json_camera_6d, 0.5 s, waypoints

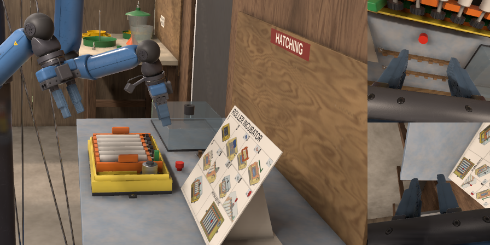R -281 -30 1554, 36 93 8, 76 -35 55, 29. L -62 -12 1965, 21 92 32, -20 -28 94, 64. Base. Camera 710, 5 -96 -28
{"right": {"position": [-0.281, -0.030, 1.554], "rotation": [-0.537, 0.141, 0.832, 0.761, -0.345, 0.549], "gripper": 0.029}, "left": {"position": [-0.062, -0.012, 1.965], "rotation": [-0.957, 0.263, -0.120, -0.195, -0.279, 0.940], "gripper": 0.064}, "base": [0.000, 0.000, 0.000]}

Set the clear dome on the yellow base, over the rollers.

{"right": {"position": [-0.281, -0.039, 1.551], "rotation": [-0.537, 0.141, 0.832, 0.761, -0.345, 0.549], "gripper": 0.029}, "left": {"position": [-0.062, -0.021, 1.962], "rotation": [-0.957, 0.263, -0.120, -0.195, -0.279, 0.940], "gripper": 0.064}, "base": [0.000, 0.000, 0.000]}
